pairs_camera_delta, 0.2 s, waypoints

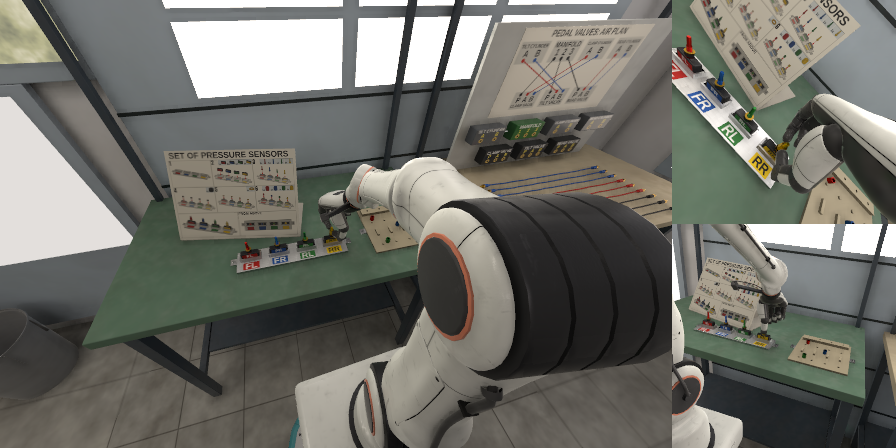R -10 27 796, 0 72 70, -52 -60 61, 7, tips 25 46 155, 25 87 156, 9 61 105, -14 57 94, -30 55 85. Base. Camera 1492, 0 -72 -70

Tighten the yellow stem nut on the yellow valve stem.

position x=-1 y=+0 z=+1 rotation rx=+0.0 ry=-17.2 rz=-16.2 grip=-1 thumb thumb_x=+0 thumb_y=+1 thumb_z=-1 index index_x=+1 index_y=-2 index_z=+0 middle middle_x=+0 middle_y=+0 middle_z=+0 ring ring_x=+0 ring_y=+0 ring_z=-1 little little_x=-1 little_y=+1 little_z=-1 | base forward=+0 left=+0 turn_left=+0.0
